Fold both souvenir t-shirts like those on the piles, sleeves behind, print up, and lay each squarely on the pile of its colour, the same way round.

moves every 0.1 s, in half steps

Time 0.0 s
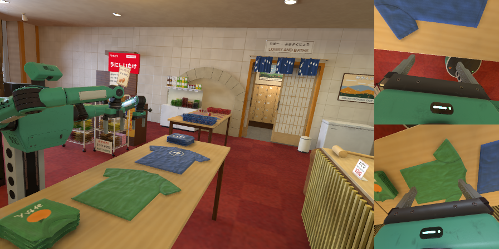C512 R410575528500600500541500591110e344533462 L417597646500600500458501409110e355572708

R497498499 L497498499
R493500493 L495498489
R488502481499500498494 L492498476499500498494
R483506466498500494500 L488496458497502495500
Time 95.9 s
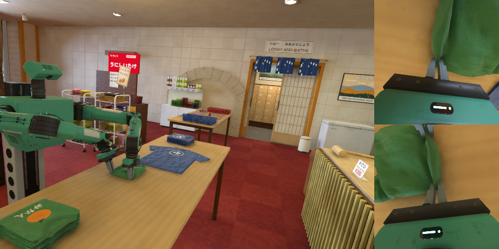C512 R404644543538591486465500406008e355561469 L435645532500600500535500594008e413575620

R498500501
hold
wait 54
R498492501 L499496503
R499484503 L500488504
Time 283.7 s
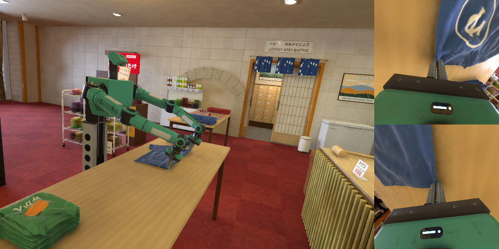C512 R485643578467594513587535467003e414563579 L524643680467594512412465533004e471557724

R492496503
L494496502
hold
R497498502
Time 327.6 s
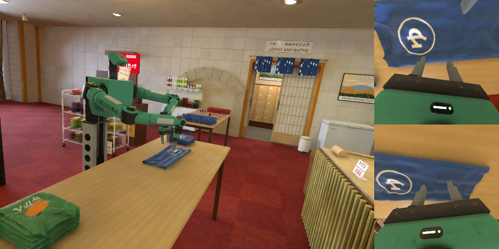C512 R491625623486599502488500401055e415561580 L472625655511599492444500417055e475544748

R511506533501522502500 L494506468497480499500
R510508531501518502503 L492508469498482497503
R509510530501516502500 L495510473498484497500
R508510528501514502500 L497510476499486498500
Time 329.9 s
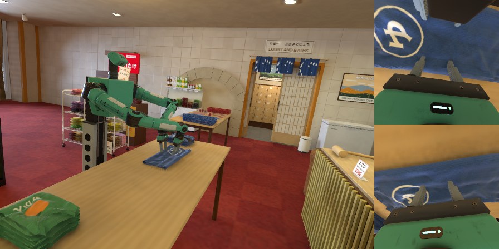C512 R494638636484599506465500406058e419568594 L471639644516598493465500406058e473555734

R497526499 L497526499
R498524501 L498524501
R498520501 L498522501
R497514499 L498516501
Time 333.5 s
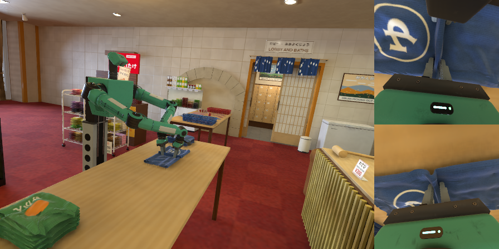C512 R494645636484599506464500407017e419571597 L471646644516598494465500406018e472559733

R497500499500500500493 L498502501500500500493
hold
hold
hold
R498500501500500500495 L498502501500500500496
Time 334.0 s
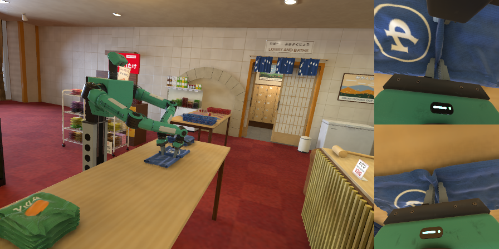C512 R494645636484599506465500406006e419571597 L471646644516598494465500406007e472559733

hold
hold
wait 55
R497494499 L498494501
R497484499 L498484501
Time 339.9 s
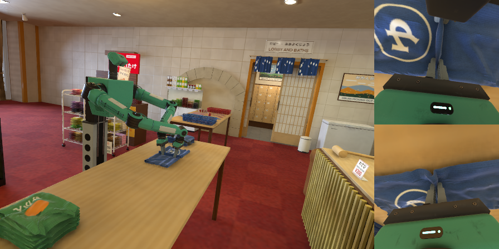C512 R494645636484598506465500406006e419571597 L471646644516598494465500406007e472559733

R497472499 L500472500
R496464500 L498464501
R497462502 L496462500e506476501
R497464499 L497464499
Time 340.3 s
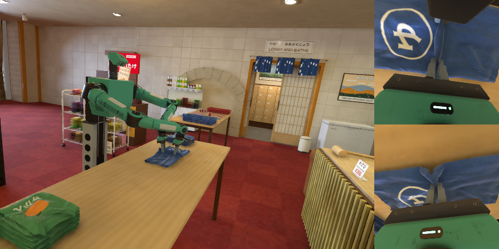C512 R494638636484599506465500406006e419568594 L471639644516598494465500406007e473555734

R499462498 L500464500
R499462498 L498464501
R498464501 L498462501
R496466500 L498464501
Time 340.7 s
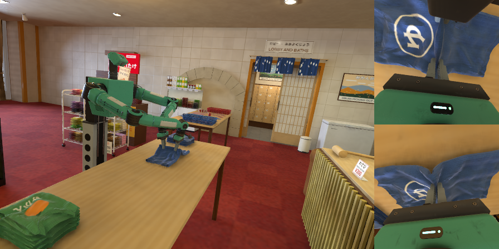C512 R494631636484599506465500406006e420565592 L471632644516598494465500406007e474551735

R496468500 L498470501
R498476501 L497476499
R498488501
R497494499
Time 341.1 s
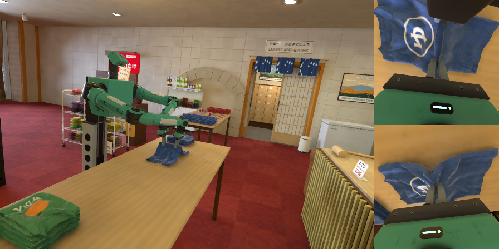C512 R494626636484599506465500406006e420563591 L471627644516598494465500406007e474549736

hold
R497498499
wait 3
R498492501 L498490501
R497484499 L498484501
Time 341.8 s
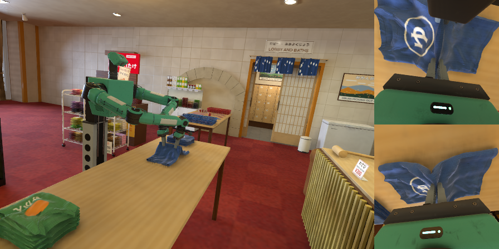C512 R494626636484598506465500406006e420563591 L471627644516598494465500406007e474549736

R497476499 L498476501
R497472499 L497472499e503480501
R498464501 L497464499
R498460501 L497460499
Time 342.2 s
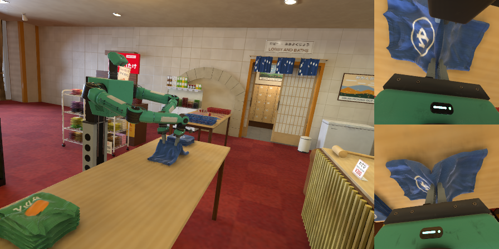C512 R494620636484599506465500407006e420560589 L471621644516598494465500406007e475545736

R497454499 L498456501
R497448499 L498448501
R498446501 L498446501
R497444502 L498444501
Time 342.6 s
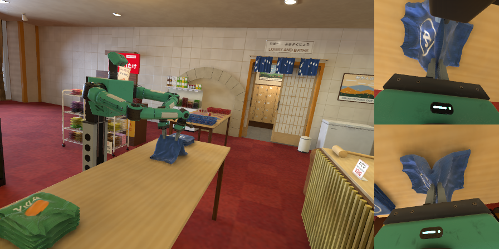C512 R494610636484599506465500406006e421555588 L471611644517598494465500406007e475540737

R497442499 L498444501e502466503
R497444499 L497444499
R497442499500502500500 L497442499500502500500
R497440499 L498440501
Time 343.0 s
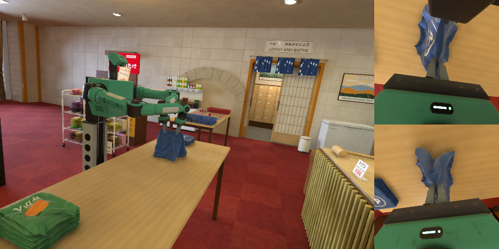C512 R494598636484599506464500407006e422550587 L471599644516598493465500406007e475533738

R499442498500502500500 L499442503500502500500
R499446498500504500500 L501444502500504500500
R498450497500504500500 L500450500501504502500
R498454497500504500500 L503454501500504500500
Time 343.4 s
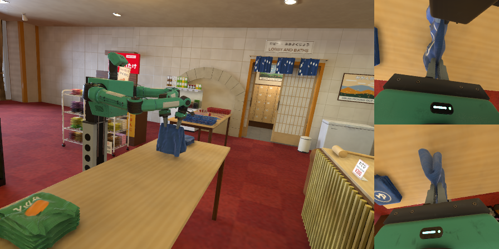C512 R494586635484599507462500407006e422544586 L472587645516599493462500407007e475527739

R500460496500506500500 L503462501500506500500
R502466496500508500500e502472503 L504468502502506499500e499480503
R503474493502510499500e502468499 L508472502502510499500
R507474489502514499500 L512476500502514499500
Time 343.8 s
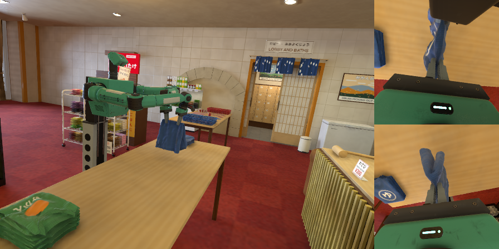C512 R495579634485599508457501410006e422538585 L474580645516598493457500410007e475523740

R512478485502520499500 L519478500502520499500
R516478485502524499500 L526478500502522499500
R518480484503526498500 L532480501503524498500
R519482481503526498500 L533482500503528498500
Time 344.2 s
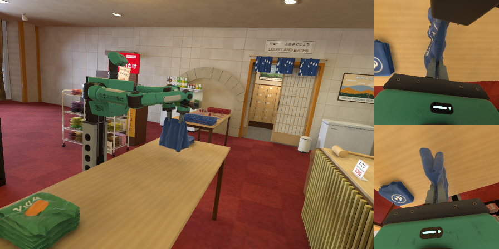C512 R499575631487598512442503418006e422535585 L479576645515599492443502418007e475521741

R518484479502528496500 L535484499502530496500
R519484481502530496500 L537486498502530496500
R520488483502530496500 L537488495502528496500
R519490481502528496500 L537490495502528496500
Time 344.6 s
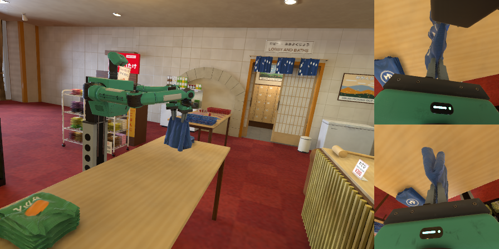C512 R504572626493598516426506433006e422534584 L488573645515598491427505432007e475521742

R517492482502526496490 L536492496502528496500
R517492482502526496500 L534494498502526496500
R516494485502526496500 L534494498502524496500
R516494485502526496500 L536494496501524494500e499496491
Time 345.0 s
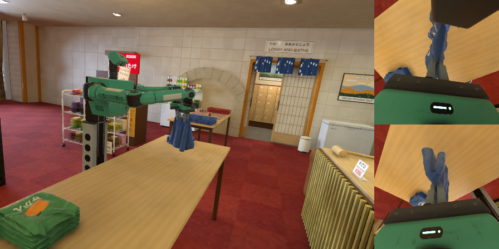C512 R508571623499598519415509448005e422533584 L496572644516598489415508448007e475522741

R516496485502526496500 L535494495501526494500
R515494486502526496500 L535494495502526496500
R515494486501526497500 L536496494502526496500
R516496485500528496500 L538496493500526496500
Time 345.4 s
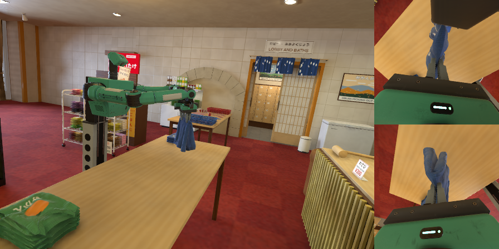C512 R512570619504598520407511466005e421533583 L504571643516598488407511465007e475521740

R516496488501528494500 L538496493500526496500
R516496488501526494500 L538496493501526494500
R516496488501524497500 L537496491501526494500
R514496489501524497500 L535496492500524496500
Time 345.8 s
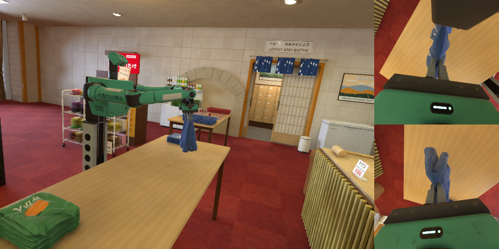C512 R517570616511597519402514484005e421533583 L513571641517597485402514484007e475523737

R514496491500522496500 L533498493501520497500
R512498493500520496500 L529498494501518497500
R507498493501516497500 L522498493500516496500
R506498494501514497500 L517496494500514496500
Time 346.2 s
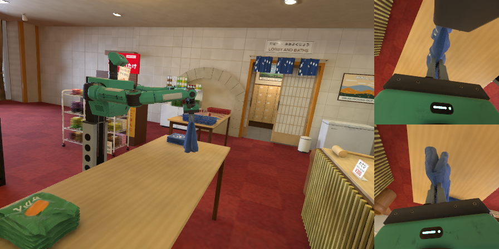C512 R520570615516597518401517499005e421532583 L520571639516597483401516498007e475524734

R505498497501512497500 L512496497499510498500
R502498499499508498500 L508498497499508498500
L504498500e498496489
R497496499500502500500
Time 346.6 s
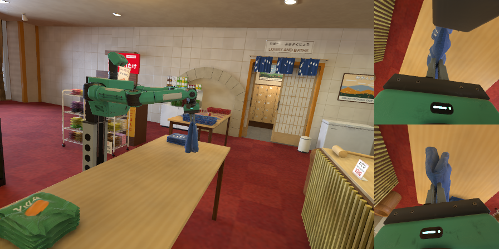C512 R521570614518597516402518505005e421532583 L523571638516597481402517504007e474524733

hold
hold
hold
hold
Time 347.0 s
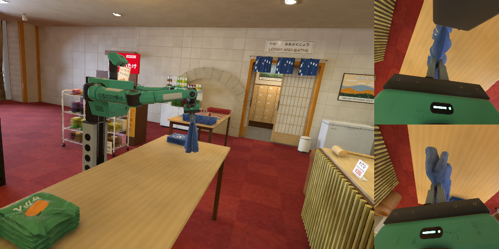C512 R521570614518597516402518505005e421532583 L523571638517597481402518504007e474523733

R497500502
hold
R494498502
hold
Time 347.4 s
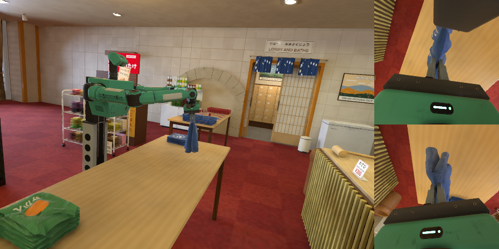C512 R521570614518597516402518505005e421533583 L523571638517597481402518504007e474523733

hold
hold
hold
hold
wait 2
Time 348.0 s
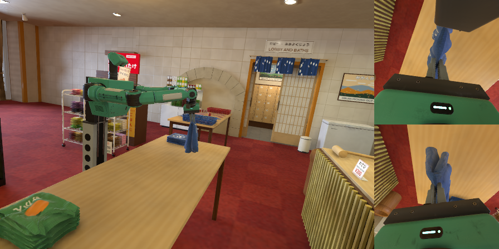C512 R521570614518597516402518505005e421533583 L523571638517597481402518504007e474523733

hold
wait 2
B499503499
B498509498
B496516496
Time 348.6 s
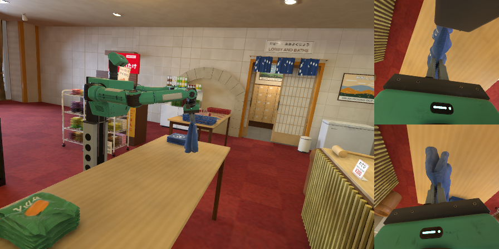C512 R521570615518597517402518505005e421533584 L523571639517597481402518504007e475523734

B495522494
B493529492
B492535490
B490540489
